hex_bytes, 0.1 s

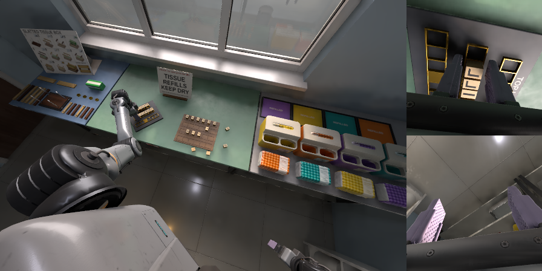R 346 765 -236, 0 100 0, -71 0 71, 94. L -468 817 513, 0 100 1, -54 0 84, 36. Base. Head 45 66. Camera 1652, 0 91 41, 100 0 0

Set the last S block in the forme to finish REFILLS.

8008008008008008000007E37E67937F880C7F29E3800800800800800
